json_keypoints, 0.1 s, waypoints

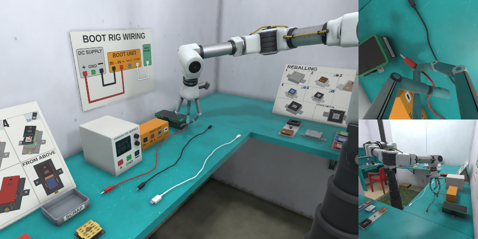R 631 -71 78, 23 -22 -95, -55 77 -31, 29, tips 0 53 155, 3 1 195, -7 1 195. Base. Camera 24 702 487, 60 -71 -38, -76 -65 -1
{"arm": {"points": [603.9, -44.7, 192.3, 644.7, -90.3, 86.2, 617.4, -52.1, 70.8], "thumb": [0.0, 53.0, 154.7], "index": [2.9, 1.2, 194.7], "middle": [-7.1, 0.5, 195.3]}, "base": [0.0, 0.0, 0.000]}

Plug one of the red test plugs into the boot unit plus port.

{"arm": {"points": [594.7, -28.3, 194.0, 641.5, -68.8, 88.1, 608.6, -33.3, 72.2], "index": [-9.2, -2.1, 189.3], "middle": [2.5, 1.1, 192.3]}}
